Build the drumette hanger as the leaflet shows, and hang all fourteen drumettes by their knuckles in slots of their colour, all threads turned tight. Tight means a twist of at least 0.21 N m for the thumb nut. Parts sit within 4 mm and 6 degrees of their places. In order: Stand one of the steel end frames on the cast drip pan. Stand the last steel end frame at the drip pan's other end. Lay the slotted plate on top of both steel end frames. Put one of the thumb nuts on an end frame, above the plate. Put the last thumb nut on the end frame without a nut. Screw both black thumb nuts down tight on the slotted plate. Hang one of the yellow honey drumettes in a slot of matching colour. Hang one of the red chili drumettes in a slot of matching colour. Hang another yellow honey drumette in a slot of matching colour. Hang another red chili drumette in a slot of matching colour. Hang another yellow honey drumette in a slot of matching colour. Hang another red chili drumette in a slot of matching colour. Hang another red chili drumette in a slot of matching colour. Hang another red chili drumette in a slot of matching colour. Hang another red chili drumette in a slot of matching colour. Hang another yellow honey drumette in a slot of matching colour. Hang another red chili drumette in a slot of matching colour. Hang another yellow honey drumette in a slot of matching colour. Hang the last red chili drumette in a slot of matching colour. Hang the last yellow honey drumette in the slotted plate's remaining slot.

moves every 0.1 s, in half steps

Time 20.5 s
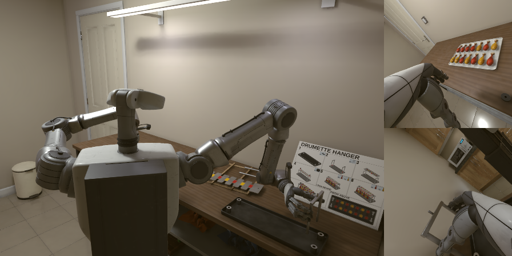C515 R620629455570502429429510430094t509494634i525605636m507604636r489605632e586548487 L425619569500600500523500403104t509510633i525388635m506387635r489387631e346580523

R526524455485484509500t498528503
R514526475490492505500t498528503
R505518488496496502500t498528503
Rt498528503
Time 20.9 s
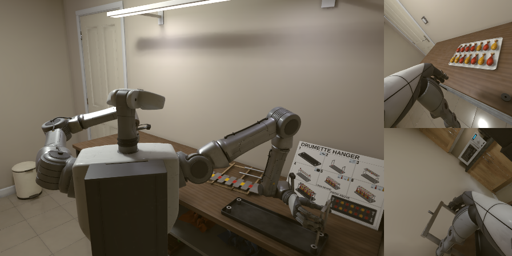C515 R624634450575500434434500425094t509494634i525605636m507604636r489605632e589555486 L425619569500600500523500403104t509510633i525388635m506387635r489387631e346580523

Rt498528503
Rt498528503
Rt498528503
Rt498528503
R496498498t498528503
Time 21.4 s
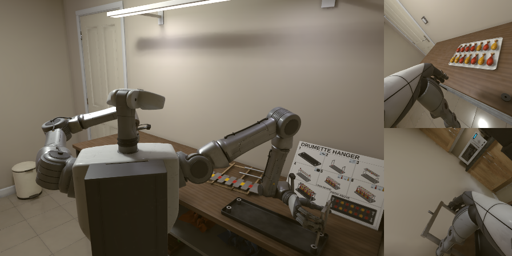C515 R624634450576500435435500424094t509494634i525605636m507604636r489605632e589554486 L425619569500600500523500403104t509510633i525388635m506387635r489387631e346580523

R492496499t498528503
R488496499498500498500t498528503
R488496499498498498500t498528503
R492498499t498528503
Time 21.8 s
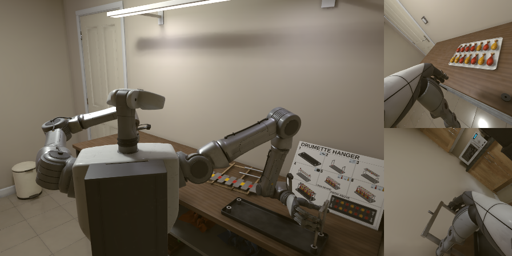C515 R622634450576499435435500424094t509494634i525605636m507604636r489605632e589555486 L425619569500600500523500403104t509510633i525388635m506387635r489387631e346580523

Rt498528503
R498502498t498528503
R498506496t498528503
R498508496t498528503
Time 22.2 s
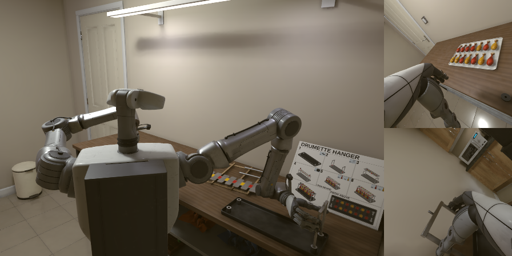C515 R622635450576499435435500424094t509494634i525605636m507604636r489605632e590556485 L425619569500600500523500403104t509510633i525388635m506387635r489387631e346580523

R498506498t498528503
R498508498t497528503
R498508498t497528503
R498508496t497528503
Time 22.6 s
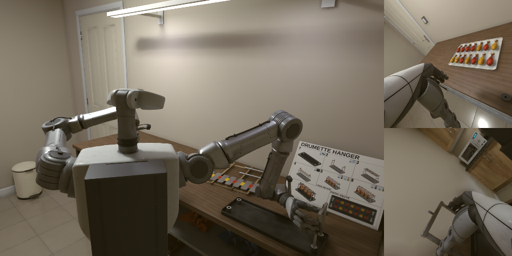C515 R622637450576499435435500424094t509494634i525605636m507604636r489605632e591558485 L425619569500600500523500403104t509510633i525388635m506387635r489387631e346580523

R498506496t497528503m499492500
R498508498t497528503
R498508498t497528503
R500508498t497528503i500485502
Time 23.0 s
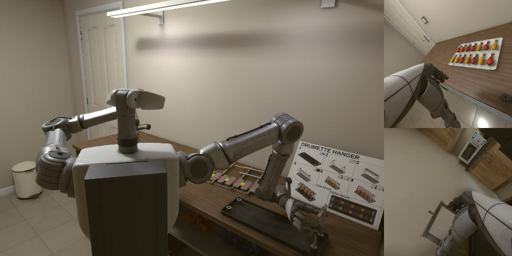C515 R622639450576499435435500424094t509494634i524605636m506604636r489605632e592560484 L425619569500600500523500403104t509510633i525388635m506387635r489387631e346580523

R500508498t498521503i500489501m500494500r500497500
Rt499507501i500496500m500498500r500499500
Rt500499500i499500500m500501500r500501500
R498498496i500501500
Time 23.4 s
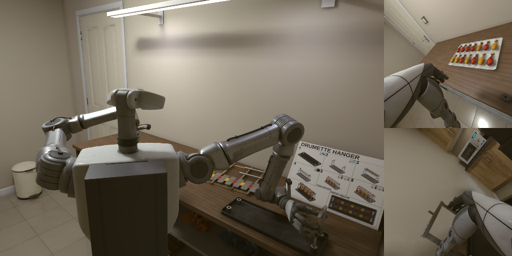C515 R622641450576499435435500424098t509491633i524606635m506605636r489606632e593561484 L425619569500600500523500403104t509510633i525388635m506387635r489387631e346580523

Ri500501501m500501500r500501500
Rt500501500i500501500m500501500r500501500
Rt500498499i500502500m500503500r500503500
Rt499493496i500509498m500509499r500509498
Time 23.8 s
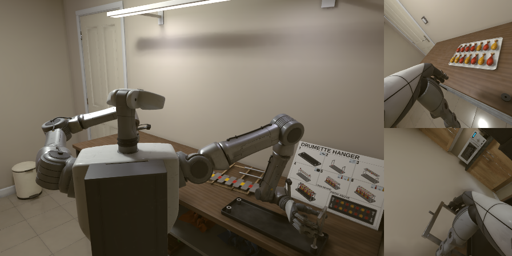C515 R622641450576499435435500424101t509491633i524609635m506607636r489609632e593561484 L425619569500600500523500403104t509510633i525388635m506387635r489387631e346580523

Rt499487493i501512495m500513496r500512496
Rt499490494i500510495m500512495r500511496
Rt500496498i500505497
Rt500501501
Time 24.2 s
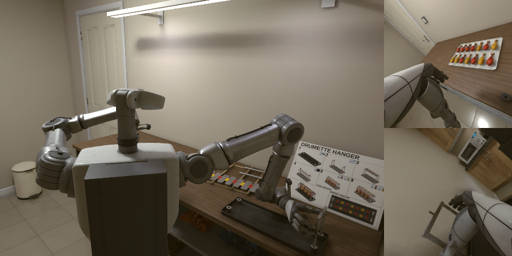C515 R622641450576499435435500424104t508481627i525620631m506620631r489621627e593561484 L425619569500600500523500403104t509510633i525388635m506387635r489387631e346580523

Rr500501499
hold
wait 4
R498500498
hold
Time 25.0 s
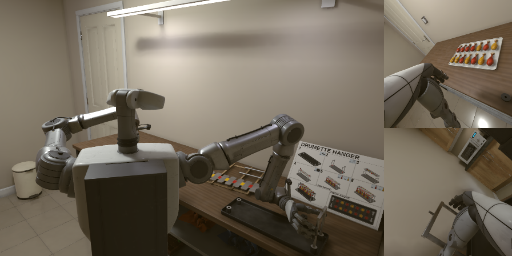C515 R622641450576499435435500424104t508482629i525620631m506621631r488621627e593561484 L425619569500600500523500403104t509510633i525388635m506387635r489387631e346580523

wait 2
Lt500501500i500498500
Lt499508497i500490495m500494497r500498499
Lt498518491i500481489m500487492r500489494
Lt497524486i500475481m500479485r500479486
Lt498521485i500480483m500480484r500478484
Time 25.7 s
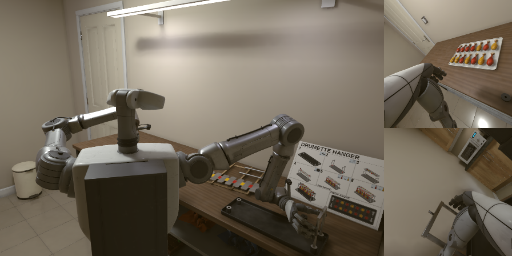C515 R622641450576499435435500424104t508482629i525620631m506621631r488621627e593561484 L425619569500600500523500403104t507522628i525375629m507379630r489380628e346580523

Li500489489m500483485r500482484
Lt499510491i500494494
Lt500503496i500497496m500495495r500494494
hold
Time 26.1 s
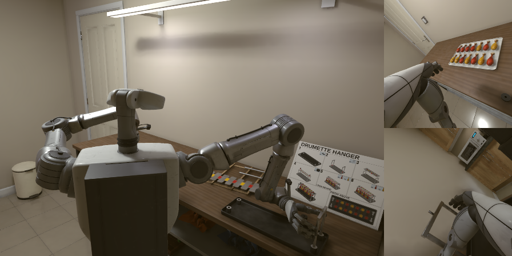C515 R622641450576499435435500424104t508482629i525620631m506621631r488621627e593561484 L425619569500600500523500403104t506539615i525358613m507358613r488358609e346580523

R488496505 Lt500501499
R470492521502502500500
R447486539510508501500
R433480552520514504500
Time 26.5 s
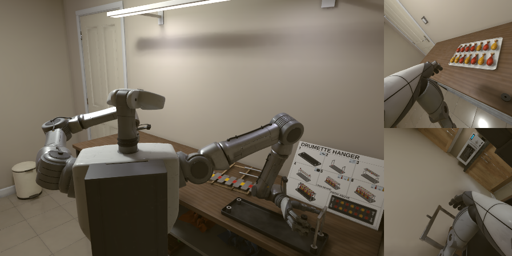C515 R618640453576500434434501424104t508482629i525620631m506621631r488621627e592560485 L425619569500600500523500403104t506539615i525357612m507358612r488357608e346580523

R420478566529520505500
R412478574537526505500
R409480577539528504500
R407480579541530504500
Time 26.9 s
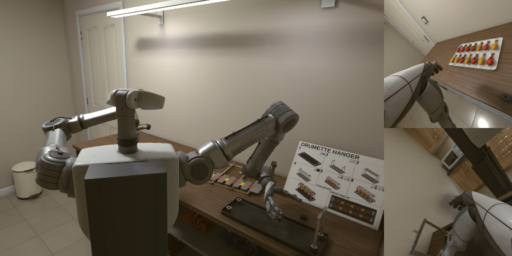C515 R598637470564520425423515438104t508482629i525620631m506621631r488621627e586549486 L425619569500600500523500403104t506539615i525357612m507358612r488357608e346580523

R409480581541530506500
R411478580539528504500
R411478580537528505500
R411476582537526505500
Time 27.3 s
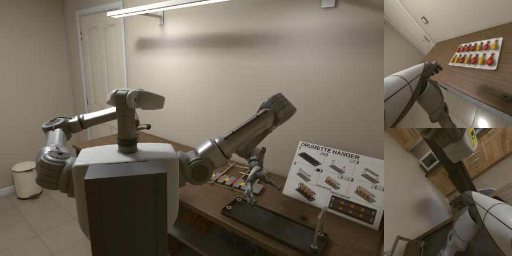C515 R582634485550540423413526457104t508482629i525620631m506621631r488621627e583541484 L425619569500600500523500403104t506539615i525357612m507358612r488357608e346579523

R413474584534526503500
R415470584532526503500e496492496
R415468584530524503500
R417466584528522501500
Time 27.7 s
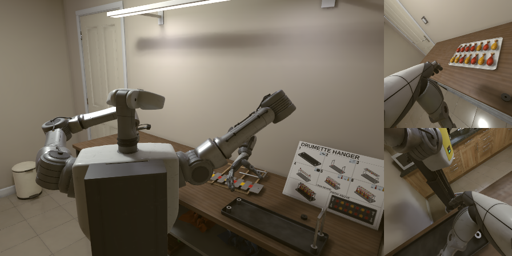C515 R562629505535561429407532482104t508482629i525620631m506621631r488621627e582539482 L425619569500600500523500403104t506539615i525357612m507358612r488357608e346579523

R417466584526522502500
R420464586526522502500
R417460584524520504500
R417458584524520504500
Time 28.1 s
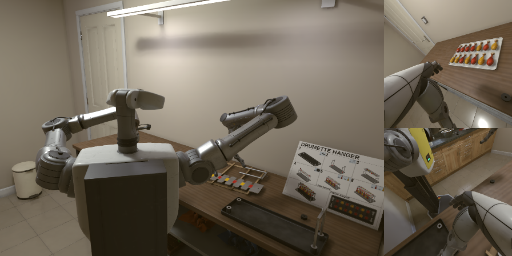C515 R547623521527572435406534499104t508482629i525620631m506621631r488621627e585546484 L425619569500600500523500403104t506539615i525357612m507358612r488357608e346579523

R417458582522520502500
R417456580522520502500
R419456580522522504500
R415454578520522504500
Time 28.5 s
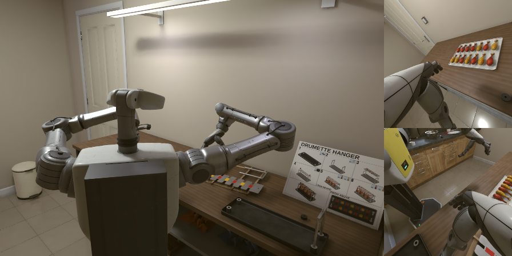C515 R528614541516582446407531519104t508482629i525620631m506621631r489621627e593573495 L425619569500600500523500403104t506539615i525357612m507358612r488357608e346579523

R408452575520520504500
R406450571522520504500
R408448567522522504500
R408448565522522504500
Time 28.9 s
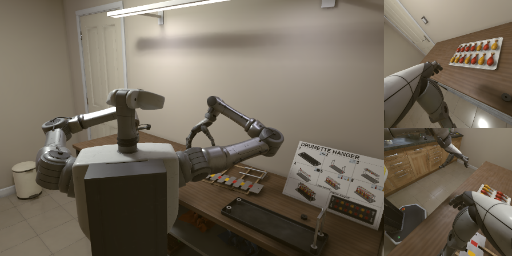C515 R512606556509589455410526534104t508482629i525620631m506621631r489621627e586584513 L424619570500600500523500403104t506539615i525357612m507358612r488357608e346579523

R405448561523522506500
R403448557525524506500
R398448554525524506500
R398446550525524506500
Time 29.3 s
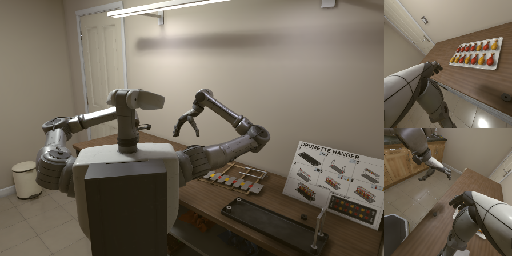C515 R490595571500596470417516553104t508482629i525620631m506621631r489621627e574585528 L425619569500600500523500403104t506539615i525357612m507358612r488357608e346579523

R396446548527524508500
R396446544527526508500
R393448542527526508500
R391446538529526509500
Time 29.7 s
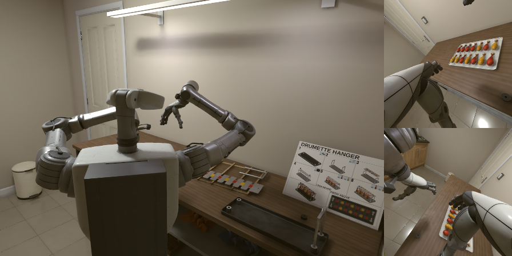C515 R469584582492599488427503568104t508482629i525620631m506621631r489621627e560582541 L425619569500600500523500403104t506539615i525357612m507358612r488357608e346579523

R391446536529524509500
R391446534529524509500
R394450530529524507500
R402454525527524508500
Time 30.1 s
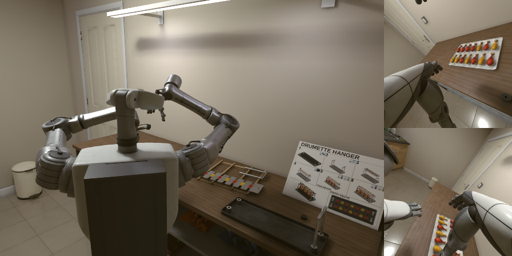C515 R448574590487599509440485579104t508482629i525620631m506621631r489621627e542577551 L425619569500600500523500403104t506539615i525357612m507358612r488357608e346579524

R415460520525520508500
R433468514521514506500
R457480508512510505500
R480490502
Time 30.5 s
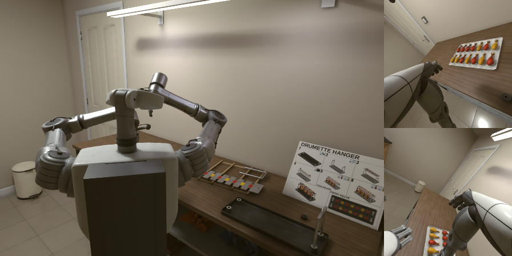C515 R434567595485596523450472582104t508482629i525620631m506621631r489621627e529573556 L424619569500600500523500403104t506539615i525357612m507358612r488357608e346579524

hold
R500498498502500500500
hold
hold
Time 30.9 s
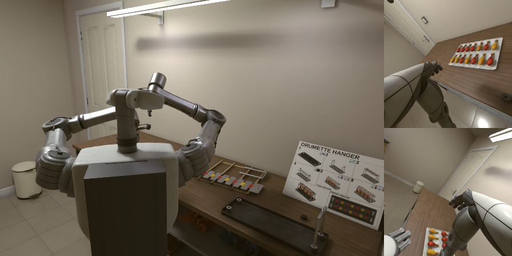C515 R433567595485596524451471582104t508482629i525620631m506621631r489621627e528573556 L425619569500600500523500403104t506539615i525357612m507358612r488357608e346579524

B500500498
B500500493
B500500484
B500500475
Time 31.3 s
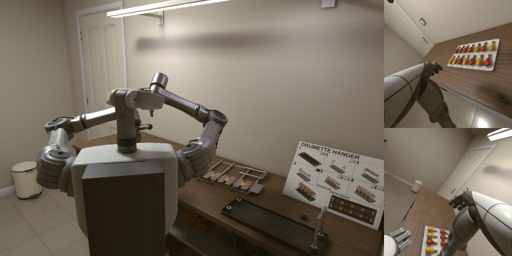C515 R438567596486596525453471584104t508482629i525620631m506621631r489621627e531573554 L428619570500600500520500402104t506539615i525357612m507358612r488357608e348579526

B499501467
B499501460
B499501452
B500500445
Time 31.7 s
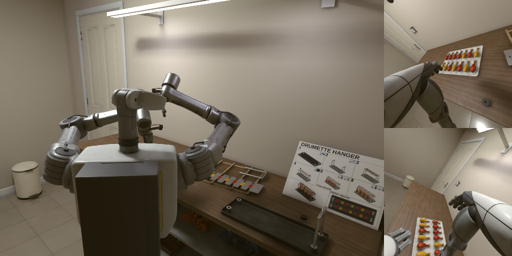C515 R458567595489596526464471589104t508482629i525620631m506621631r489621627e544573544 L446619571500600500508500400104t506539615i525357612m507358612r488357608e360579536

B500501438
B499501432
B499501427
B499501423
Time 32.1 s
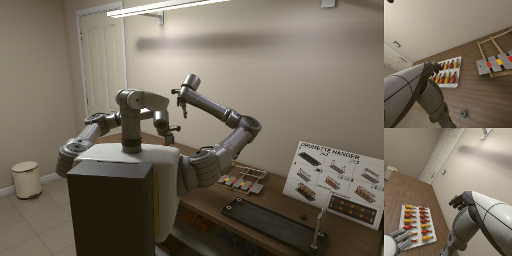C515 R491567590494596528482471594104t508482629i525620631m506621631r489621627e564573524 L474619569500600500488500401104t506539615i525357612m507358612r488357608e382579551

B499501419
B499501416
B499501414
B499501413
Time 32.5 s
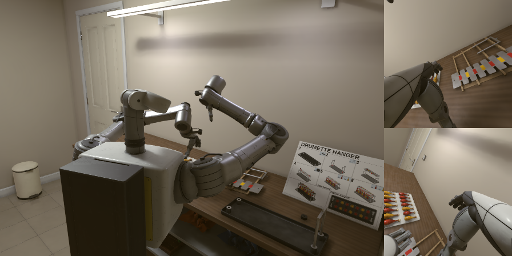C515 R529567575501596529505471596104t508482629i525620631m506621631r489621627e583573493 L507619559500600500464500407104t506539615i525357612m507358612r488357608e412579564

B499501413
B499501414
B499501415
B499501418
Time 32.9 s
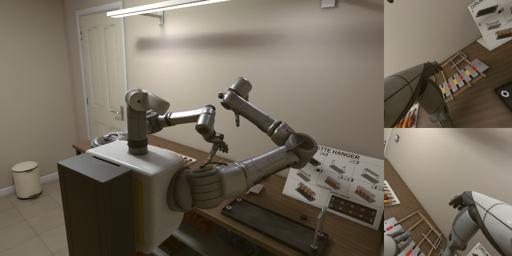C515 R558567555507596528526471592104t508482629i525620631m506621631r489621627e595573458 L534619543500600500445500416104t506539615i525357612m507358612r488357608e447579568

B499501421
B499501425
B499501429
B499501435
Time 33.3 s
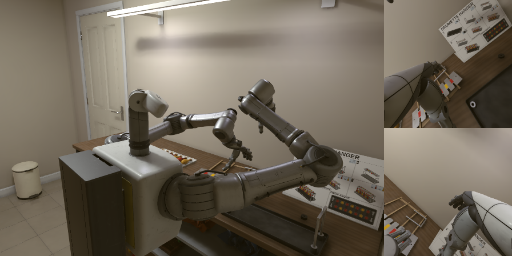C515 R585567524514596525547471583104t508482629i525620631m506621631r489621627e597573426 L558619519500600500427500432104t506539615i525357612m507358612r488357608e477579566

B499501442
B499501449
B500500456
B500500463
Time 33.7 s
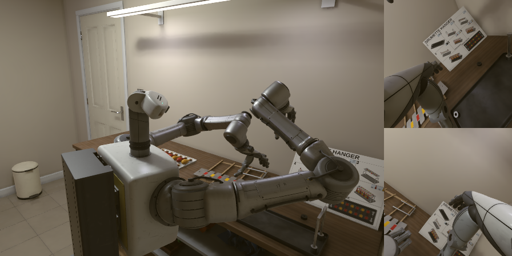C515 R597567504517596523559471576104t508482629i525620631m506621631r489621627e595573403 L570619503500600500418500443104t506539615i525357612m507358612r488357608e497579560

B500500471
B499501480
B500500489
hold
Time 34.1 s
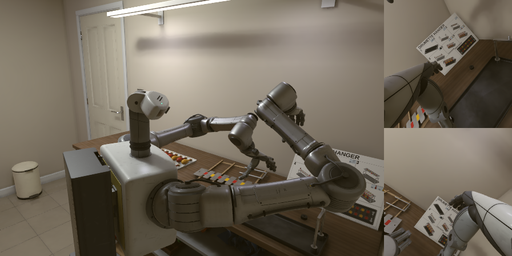C515 R600567496518596522563471573104t508482629i525620631m506621631r489621627e593573394 L573619496500600500415500448104t506539615i525357612m507358612r488357608e505579556

hold
hold
hold
hold
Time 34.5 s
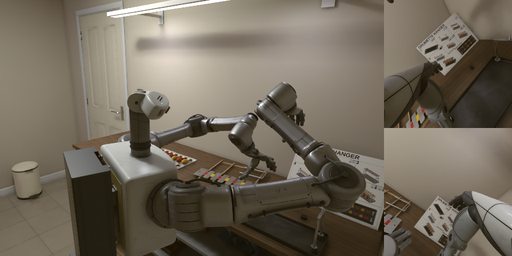C515 R601567496518596522563471573104t508482629i525620631m506621631r489621627e593573394 L574619496500600500415500448104t506539615i525357612m507358612r488357608e505579556

L487482507499504494500i500502502m500501502r500502502
L474468520499508488500t500497502i500505505m500505505r500505505
L453464538500516480500t501493505i500508508m500508508r500509508
L437468552499522472500t501491508i500510509m500510509r500510509
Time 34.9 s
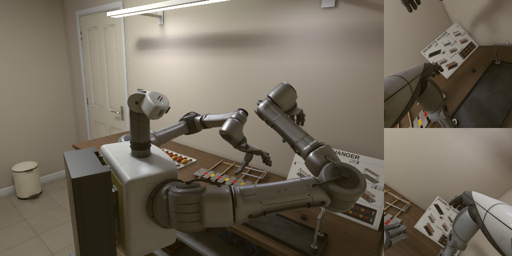C515 R601567496518596522562471573104t508482629i525620631m506621631r489621627e593573394 L568614502510599500411509455104t506535618i525363618m507363618r489364615e498578563

L431468557497524470500t501488509i500511509m500511509r500511509
L434464550497520472500t501489507i500511509m500511509r500511509
L449452531498514482500t501489505i500511508m500511508r500511508
L467436511t501492503i500511507m500510507
